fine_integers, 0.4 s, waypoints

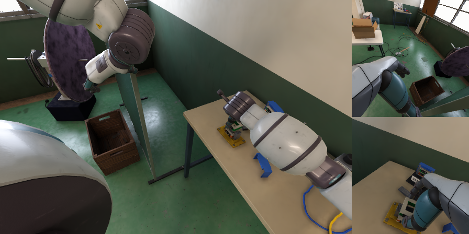R 714 104 99, 12 21 -97, 87 -50 -1, 52, tips 21 20 153, 30 92 155, 6 93 155. L 402 495 376, 53 39 -75, 76 -61 23, 119, tips 21 13 152, 30 -130 154, 6 -130 154. Base. Camera 115 45 685, 58 39 -72, 56 -83 0
71425,10430,9934,-25934,-15011,-3171,5155,2139,2050,15333,2983,9220,15455,628,9269,15455,40237,49542,37582,-25091,-13415,-10685,11900,2135,1349,15194,2993,-12956,15361,578,-13007,15449,0,0,0

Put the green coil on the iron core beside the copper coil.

71344,10401,9503,-25926,-15179,-3184,3692,2438,5655,14435,2931,6920,14866,585,7903,15112,40231,49582,37557,-25094,-13411,-10682,11900,2134,1347,15195,2993,-12955,15362,578,-13005,15449,0,10,0
